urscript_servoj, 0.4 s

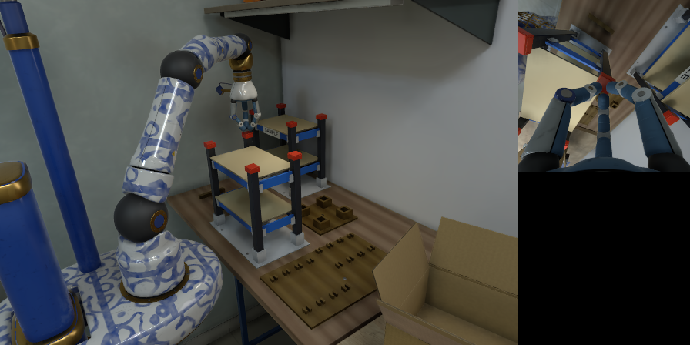R joints -27 30 10 62 -5 88 36, 499 287 315, 0 0 -100, 100 0 0, 9, tips 0 -12 147, 11 7 146, -11 7 146. Torso joints 574. Base. Camera -72 -731 649, 47 79 -40, 84 -54 -7
servoj([-0.4780, 0.5270, 0.1706, 1.0790, -0.0808, 1.5410, 0.6251])
rq_move(238)
set_thumb([0.000, -0.012, 0.147])
set_index([0.011, 0.007, 0.146])
set_middle([-0.011, 0.007, 0.146])
set_torso([0.574])
set_base([0.000, 0.000, 0.0000])

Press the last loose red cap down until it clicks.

servoj([-0.4779, 0.5273, 0.1705, 1.0857, -0.0809, 1.5342, 0.6254])
rq_move(242)
set_thumb([0.000, -0.011, 0.147])
set_index([0.010, 0.005, 0.146])
set_middle([-0.010, 0.006, 0.146])
set_base([0.000, 0.000, 0.0001])
